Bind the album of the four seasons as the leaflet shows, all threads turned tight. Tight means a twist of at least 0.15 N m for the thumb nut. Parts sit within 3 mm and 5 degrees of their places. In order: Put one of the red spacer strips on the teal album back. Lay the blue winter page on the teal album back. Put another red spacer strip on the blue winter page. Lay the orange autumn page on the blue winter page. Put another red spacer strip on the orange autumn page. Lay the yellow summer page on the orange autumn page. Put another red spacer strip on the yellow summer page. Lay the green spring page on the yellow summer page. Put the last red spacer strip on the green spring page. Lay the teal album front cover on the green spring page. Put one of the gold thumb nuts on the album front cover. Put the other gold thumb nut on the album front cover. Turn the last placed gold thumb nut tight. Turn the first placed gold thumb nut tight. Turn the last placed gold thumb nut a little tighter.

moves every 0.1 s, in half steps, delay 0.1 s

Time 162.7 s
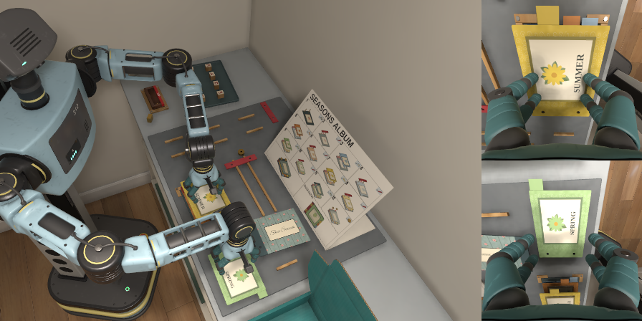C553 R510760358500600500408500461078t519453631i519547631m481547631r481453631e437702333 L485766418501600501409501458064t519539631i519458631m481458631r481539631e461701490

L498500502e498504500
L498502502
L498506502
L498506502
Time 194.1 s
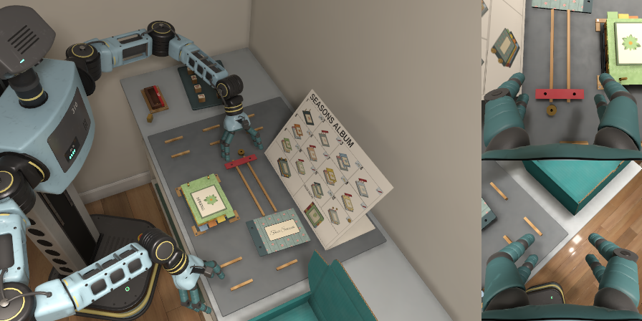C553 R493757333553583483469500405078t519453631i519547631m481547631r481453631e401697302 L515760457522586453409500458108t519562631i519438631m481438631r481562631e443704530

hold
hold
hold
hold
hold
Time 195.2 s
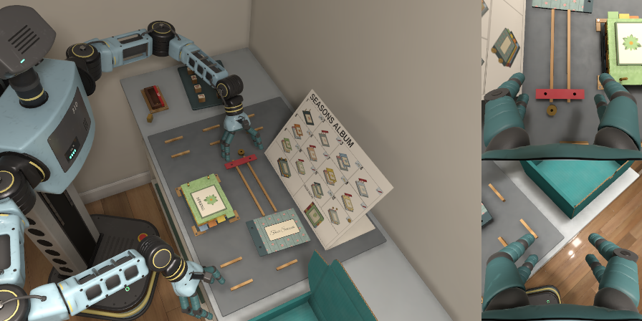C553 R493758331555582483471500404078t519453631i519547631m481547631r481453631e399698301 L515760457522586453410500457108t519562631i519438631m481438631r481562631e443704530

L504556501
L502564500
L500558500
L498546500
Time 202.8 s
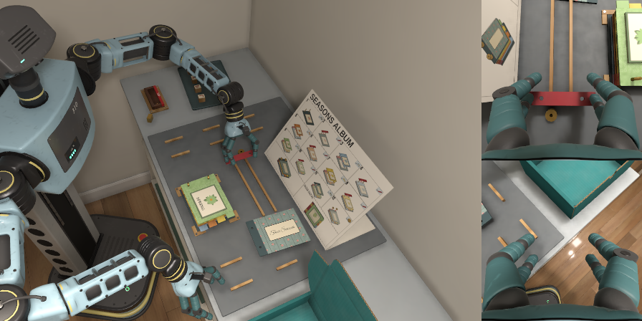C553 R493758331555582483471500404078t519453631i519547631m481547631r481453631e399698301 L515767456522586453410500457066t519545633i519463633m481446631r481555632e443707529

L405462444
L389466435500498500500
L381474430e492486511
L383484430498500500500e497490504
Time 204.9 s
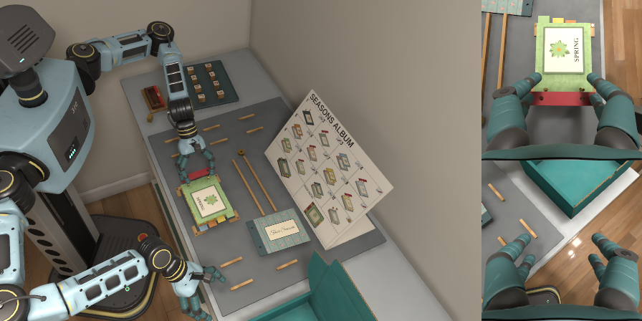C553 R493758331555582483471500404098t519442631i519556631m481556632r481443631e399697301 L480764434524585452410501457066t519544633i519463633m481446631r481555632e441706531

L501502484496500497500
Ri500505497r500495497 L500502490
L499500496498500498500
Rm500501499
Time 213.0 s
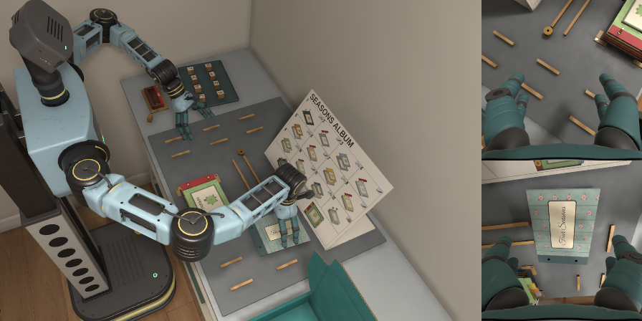C553 R543764392500600500533500406112t519423624i519577624m481578624r481423624e484697344 L475760484548583471447502415109t519563631i519437631m481438631r481563631e390706548

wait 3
R509512508489500496500t500505503i500490506m500494503r500510506
R520526514477500491500
R525544519471500490500i500496503m500495503r500504503
R523552519475500491500t500504502i500496502m500497502r500504502
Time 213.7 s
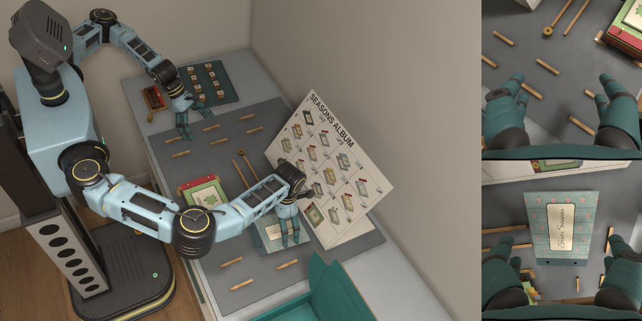C553 R545766392502600495533495406112t519426626i519572628m481574626r481428628e485698348 L475760484548583472447502415109t519563631i519437631m481438631r481563631e390706548

R512550513485500493500t500504502m500497502
R503538505t500503502m500497502
R498522500t500502502i500498501m500497502r500502501
R498508498t500498499i500501500m500501500r500499500
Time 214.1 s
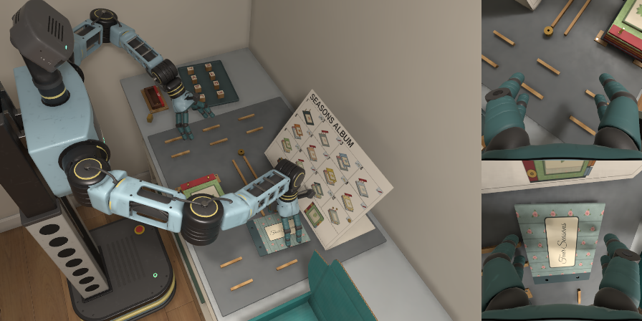C553 R548775395505599484533483407112t519430629i519569629m481571628r481432629e488701356 L475761484548583471447501415109t519563631i519437631m481438631r481563631e390706548

R502502490t500507502i500488504m500488504r500512504
R504500482t500502501i500500501m500498502r500500501
R507498477t500509504i500488504m500487505r500511504
R507498473t500498500i500504498m500503499r500496499
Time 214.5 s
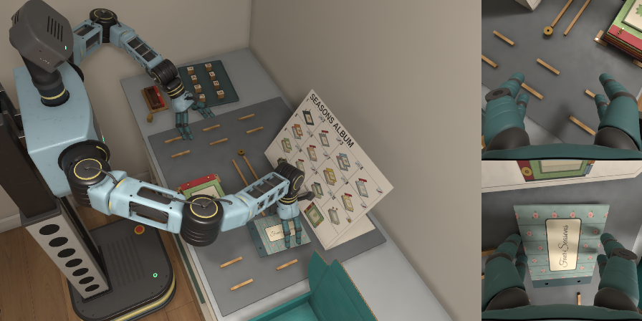C553 R549776393506599484533483407112t519434630i519563632m481565631r481436631e488701355 L475760484548583471447502415109t519563631i519437631m481438631r481563631e390706548

R507498473498500500500
R507500473r500495498
R505500473i500504499
R505500473
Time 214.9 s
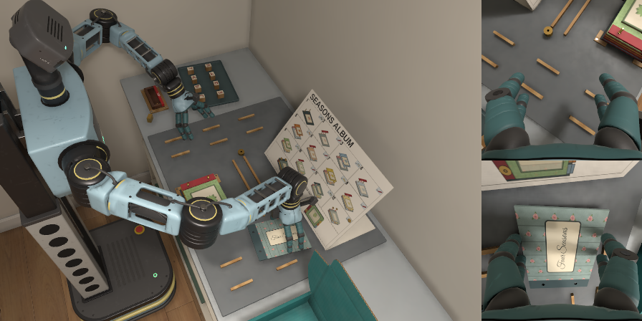C553 R550776389506598483533482407112t519433630i519566630m481566631r481432630e488701354 L475760484548583471447502415109t519563631i519437631m481438631r481563631e390706548

R507498473
R507498473
R507498473r500502500
R507500473r500502501
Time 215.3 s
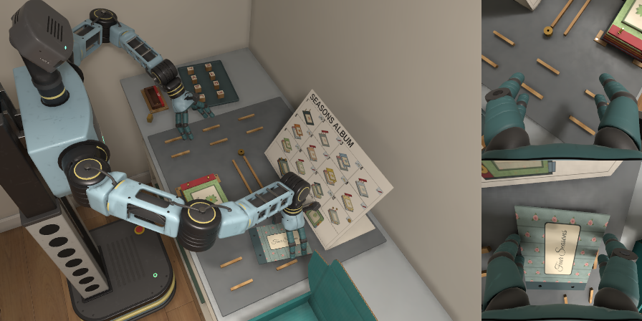C553 R552776384506598483533482407112t519432630i519568630m481567630r481430629e487701352 L475760484548583471447502415109t519563631i519437631m481438631r481563631e390706548

R507500475r500503501
R507498475
R505500473r500504502
R505500473t500501500r500505502
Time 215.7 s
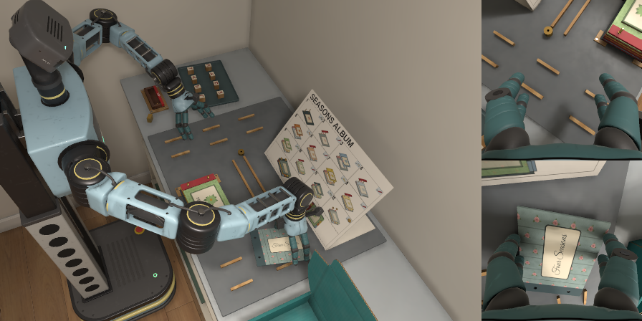C553 R553776380506598483533482407112t519432630i519568630m481567630r481430629e487701351 L475760484548583471447502415109t519563631i519437631m481438631r481563631e390706548

R504502480i500499500
R502502488r500507503
R499500494t500502501
R499494496t500503501i500494502m500496501r500508503
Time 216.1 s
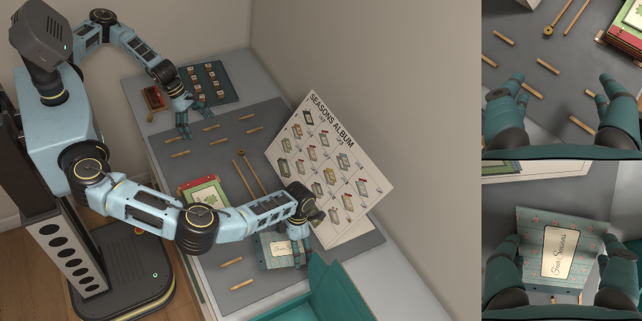C553 R554776377506599484533483407112t519431630i519568630m481567630r481429629e486701350 L475760484548583471447502415109t519563631i519437631m481438631r481563631e390706548

R499490496t500508503i500486505m500488504r500515505
R498484498t500514505i500478506m500479506r500523507
R498480500t500510503i500487504m500486504r500516505
R498478502t500503501i500497501m500496501r500506502
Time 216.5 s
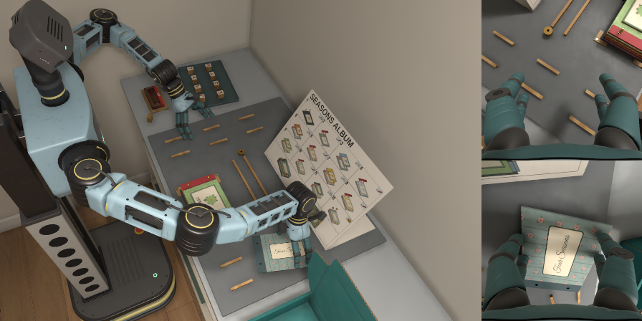C553 R555774376506598483533483407103t519438632i519557634m481558633r481440633e486701350 L475761484548583471447502415109t519563631i519437631m481438631r481563631e390706548

R498484502t500490496i500516495m500516495r500486495
Rt500489497r500484495
Rm500513496r500488496
Rt500497499r500495498
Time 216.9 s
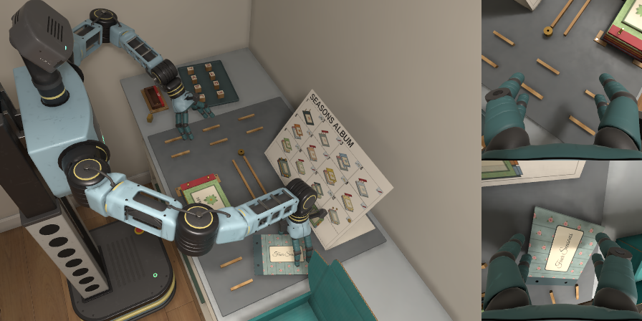C553 R555772376506598483533482407110t519436631i519561633m481562632r481438632e486700349 L475760484548583471447502415109t519563631i519437631m481438631r481563631e390706548

Rt500499499i500504499m500503499r500497499
R491500496504508501500t500490493i500511493m500511493r500489493
R480502490510518502500t500490494
R470506486516528503500
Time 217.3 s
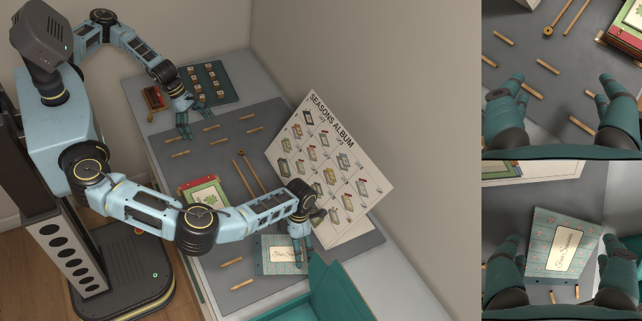C553 R554772376506598483532483407112t519431629i519569630m481569629r481431629e486700349 L475760484548583471447502415109t519563631i519437631m481438631r481563631e390706548

R463506482520532504500
R465508483520532504500i500502499
R467506483518528504500
R474504487514524503500
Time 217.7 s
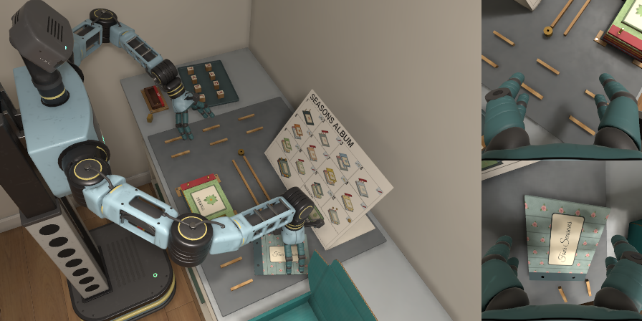C553 R549773374502600493515493401112t519423624i519577624m481577624r481423624e482700342 L475760484548583471447502415109t519563631i519437631m481438631r481563631e390706548

R480502490510518502500
R487502495
hold
hold
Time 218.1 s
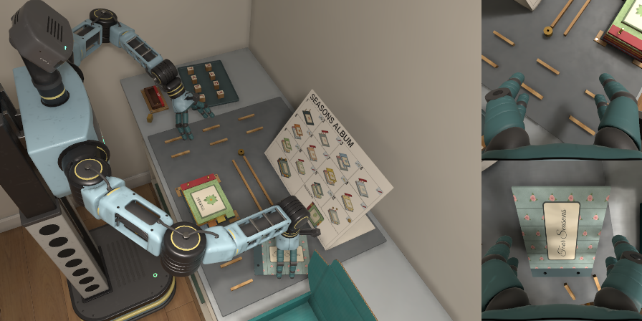C553 R545774372500600500503500400112t519423624i519578624m481577624r481422624e479700337 L475760484548583471447502415109t519563631i519437631m481438631r481563631e390706548

hold
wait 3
R498510500
R498524500
R498534500
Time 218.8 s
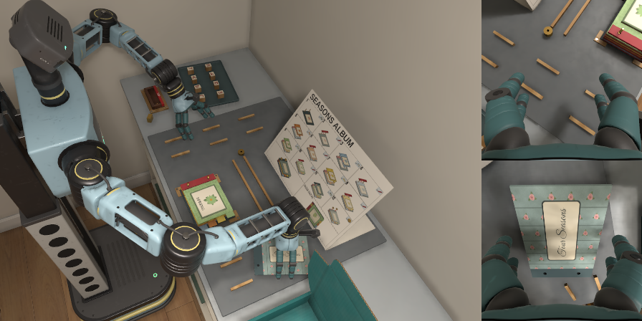C553 R545775372500600500503500400112t519423624i519578624m481578624r481422624e479700337 L475760484548583471447502415109t519563631i519437631m481438631r481563631e390706548

R498532502
R498522502
hold
hold
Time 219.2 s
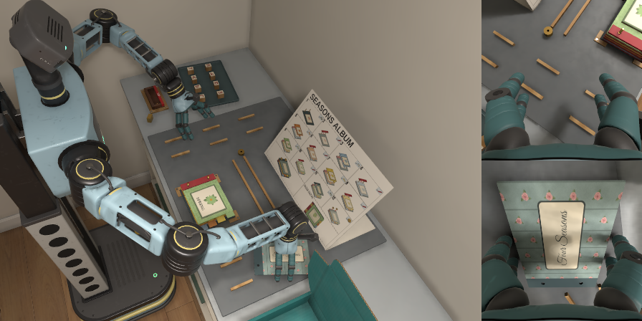C553 R545780372500600500503500400112t519423624i519578624m481578624r481422624e480702339 L475760484548583471447502415109t519563631i519437631m481438631r481563631e390706548

hold
Rt500505503i500495503m500496503r500504502
Rm500492506r500504503
Rt500505503m500496503
Rt500505503i500496503m500495503r500502502
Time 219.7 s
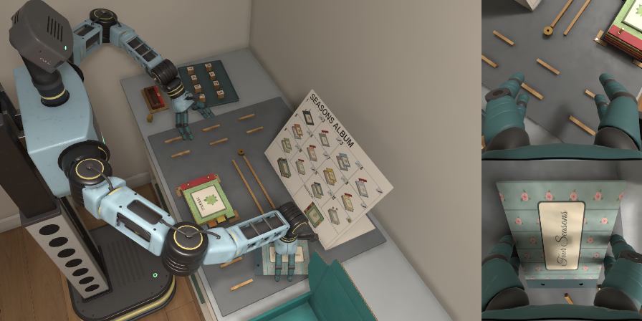C553 R545780372500600500503500400112t519426627i519574626m481574627r481425625e480703339 L475760484548583471447502415109t519563631i519437631m481438631r481563631e390706548

Rt500499500m500500499r500504503
Ri500501500r500504503
Rt500503501i500498501m500497502r500502501
Rt500507503i500492503m500491504r500507502
Rr500507503
R498496500m500491504r500507503
R498490500
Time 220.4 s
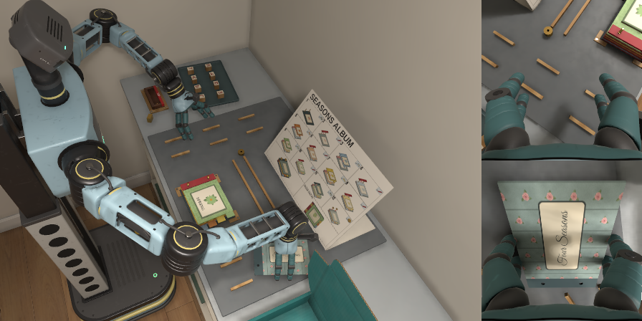C553 R545780372500600500503500400112t519428628i519573627m481572627r481428627e480702339 L475760484548583471447502415109t519563631i519437631m481438631r481563631e390706548

R498480500
R498470502m500493503
R496464501
R496462501
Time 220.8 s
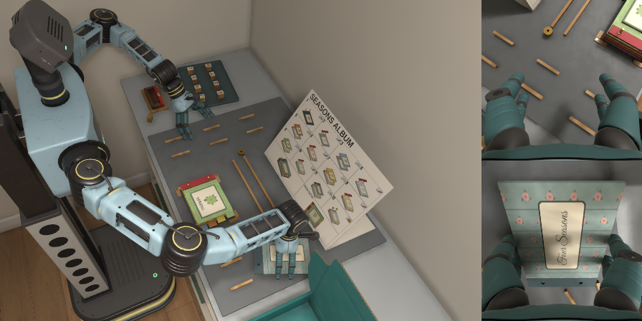C553 R545777372500600500503500400112t519428628i519572627m481572628r481428628e480702338 L475760484548583471447502415109t519563631i519437631m481438631r481563631e390706548

R498472502
hold
hold
hold
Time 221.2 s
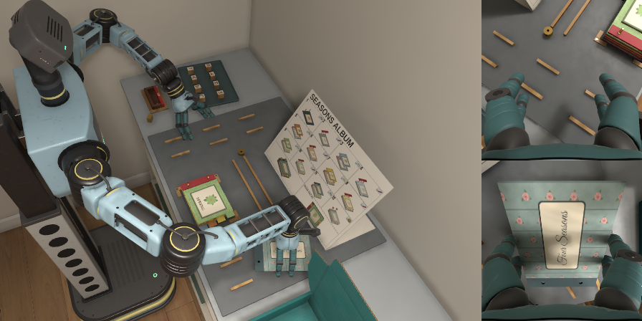C553 R545773372500600500503500400112t519428628i519572627m481572628r481428628e479700337 L475760484548583471447502415109t519563631i519437631m481438631r481563631e390706548

hold
R463480521500522500500
R428464547500544500500
R395454569500564500500
R378460580500574500500m500494503r500508503
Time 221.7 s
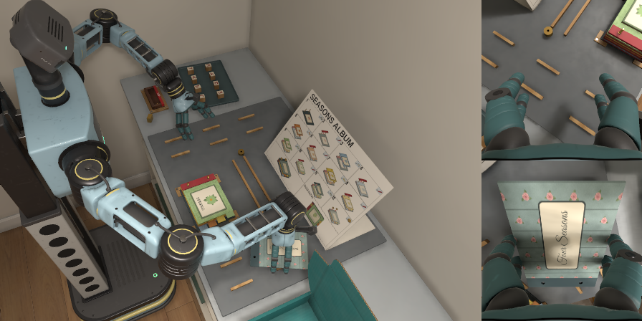C553 R541771375500600500492500400112t519428628i519572627m481572628r481428628e477699334 L475761484548583471447501415109t519563631i519437631m481438631r481563631e390706548

R371470586502580502500
R368478590502582502500
R366488590501582504500e504494503
R368496588501580504500
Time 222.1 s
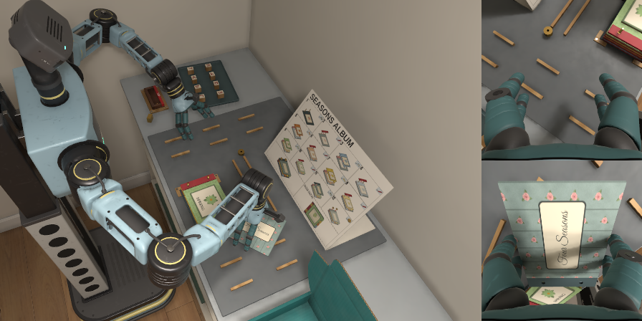C553 R520765390501600500449500414112t519428628i519573627m481573628r481429628e473698329 L475760484548583471447502415109t519563631i519437631m481438631r481563631e390706548

R376502581502574502500
R390510572502566502500
R423522550502546502500
R453532529502528502500i500492504
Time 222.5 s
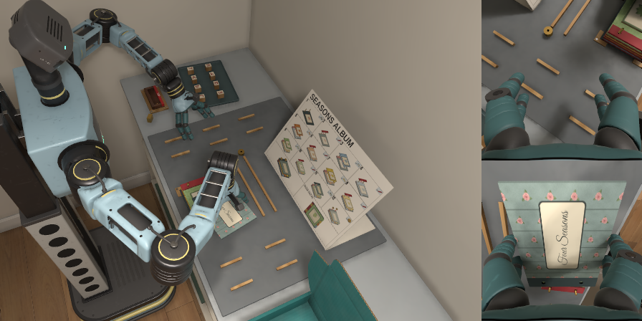C553 R499765404500600500416500446112t519429628i519573627m481573628r481429628e475698332 L475760484548583471447502415109t519563631i519437631m481438631r481563631e390706548

R479526512502512502500
hold
R496502501
hold
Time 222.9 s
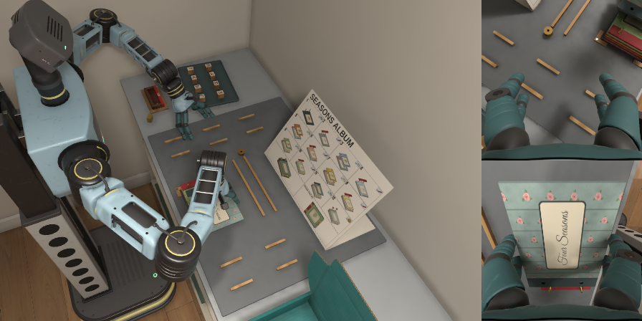C553 R493769408499600501410500457112t519429628i519573627m481573628r481429628e477700334 L475760484548583471447502415109t519563631i519437631m481438631r481563631e390706548

hold
hold
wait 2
R487500516
R478500530
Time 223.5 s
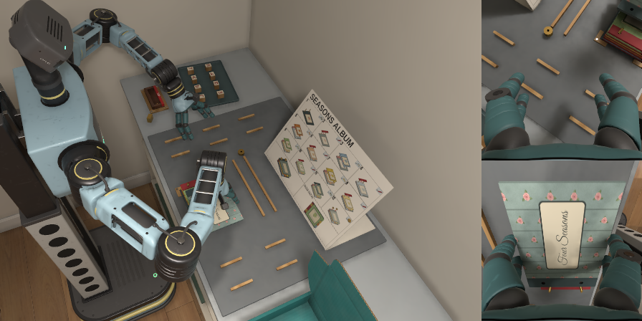C553 R493769408499600501410499457112t519429628i519573628m481573628r481429628e477700334 L475760484548583471447502415109t519563631i519437631m481438631r481563631e390706548

R469500541
R469500541
R473500531
R481500523500500500500
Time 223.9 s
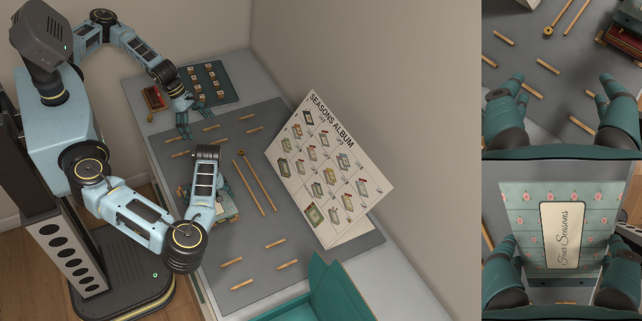C553 R488770415499600501410499457112t519429628i519573628m481573628r481429628e480701339 L475761484548583471447502415109t519563631i519437631m481438631r481563631e390706548

hold
hold
R496500499
R496502499
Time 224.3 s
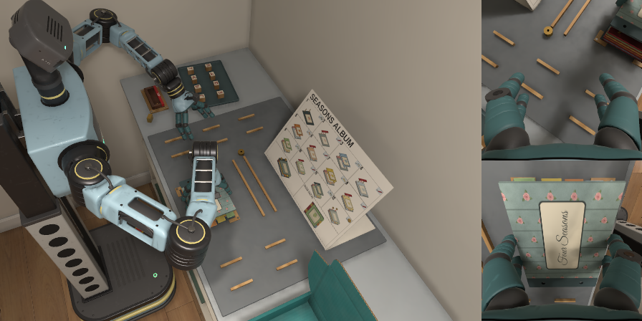C553 R487770417499600501410499457112t519429628i519573628m481573628r481429628e482701341 L475760484548583471447502415109t519563631i519437631m481438631r481563631e390706548

R498504500
R498506500
R498508500
R498508500
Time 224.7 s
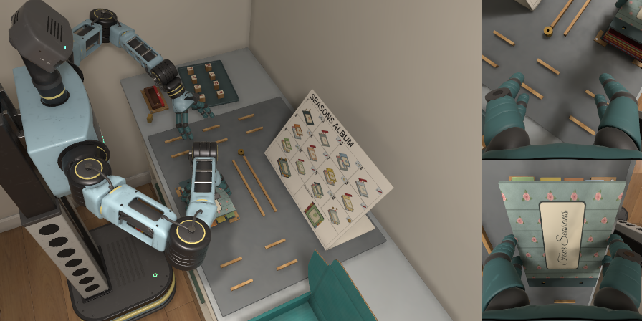C553 R486771417499600501410499457112t519429628i519573628m481573628r481429628e482702341 L475760484548583471447502415109t519563631i519437631m481438631r481563631e390706548

R498508498
R498508498
R500506500
R500504502
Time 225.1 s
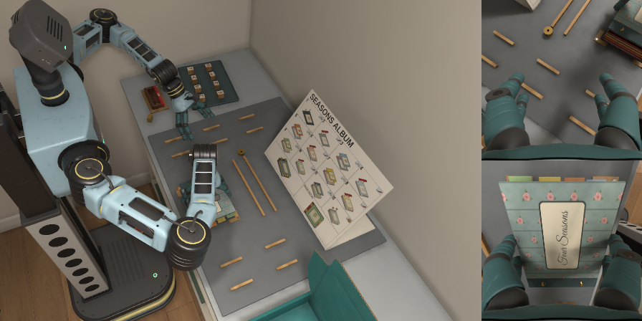C553 R486773417499600501410499457112t519429628i519573628m481573628r481429628e482702341 L475760484548583471447502415109t519563631i519437631m481438631r481563631e390706548

hold
R498502502
R496502501e503496505
Re503494505
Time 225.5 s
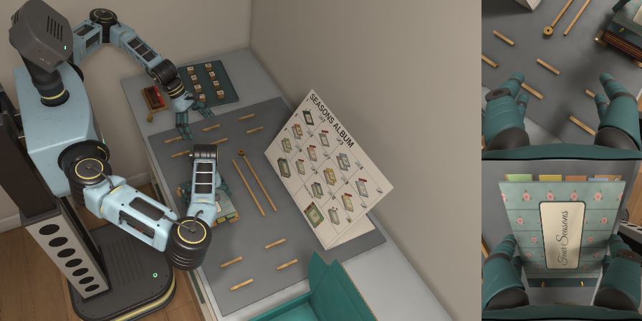C553 R487773417499600501410499456112t519429628i519573628m481573628r481429628e482702342 L475760484548583471447502415109t519563631i519437631m481438631r481563631e390706548

R496500497
hold
hold
hold
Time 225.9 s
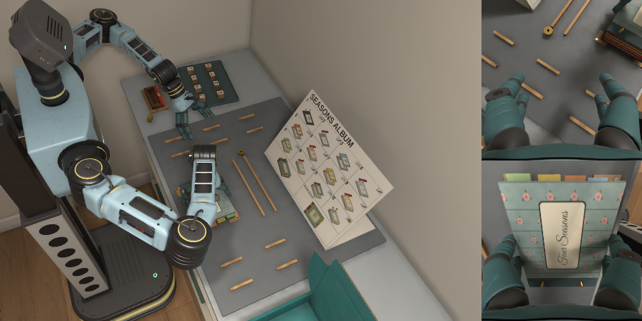C553 R486773417499600501410499457112t519429628i519573628m481573628r481429628e482702342 L475760484548583471447502415109t519563631i519437631m481438631r481563631e390706548

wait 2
Rt500503501i500494502m500495502r500506502
Rt500501501i500498501m500498501r500502501
Rt500499499i500501499m500501499r500499499
Rt500497498i500503498m500503498r500497498
Rt500495497i500505497m500505497r500495497
Rt500494496i500505496m500506496r500494496
Rt500496498i500503498m500503498r500496498
hold
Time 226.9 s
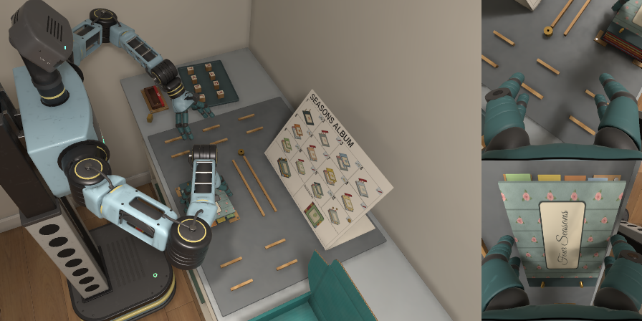C553 R486773417499600501410499457112t519423625i519577625m481577625r481424625e482702342 L475760484548583471447502415109t519563631i519437631m481438631r481563631e390706548

R500496500
R500480500
R498460500
R498450500
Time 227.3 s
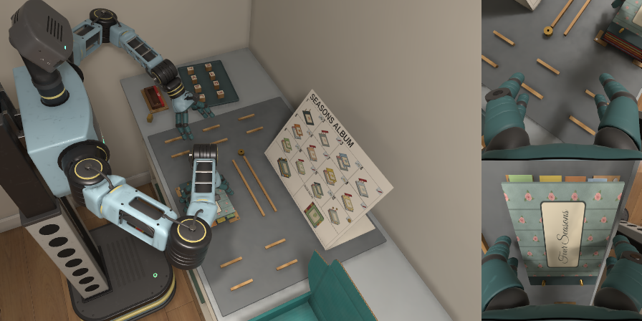C553 R487772417499600501410499457112t519421624i519579624m481579624r481422624e482701342 L475760484548583471447502415109t519563631i519437631m481438631r481563631e390706548

R498452500
R498468500
hold
Ri500499500
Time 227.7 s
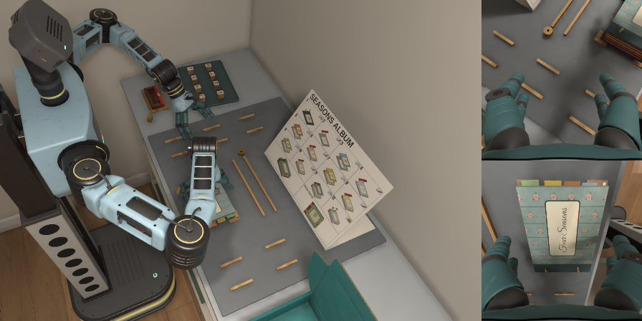C553 R486764417499600501410500457112t519421624i519579624m481579624r481422624e482699341 L475760484548583471447502415109t519563631i519437631m481438631r481563631e390706548

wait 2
B499500496
B497502486
B495505472
B492507457
